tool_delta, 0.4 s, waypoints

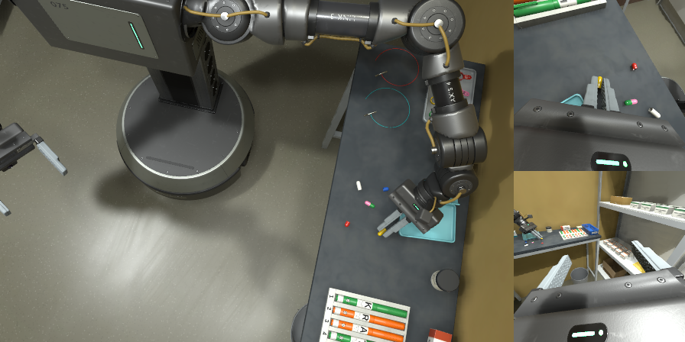R -414 828 187, 70 10 -70, -66 -29 -70, 110. L 299 1065 143, -52 73 -44, -65 0 76, 9. Camera 1085, 0 97 26, 100 0 0

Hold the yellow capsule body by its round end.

R500500500 L517501482500500500498
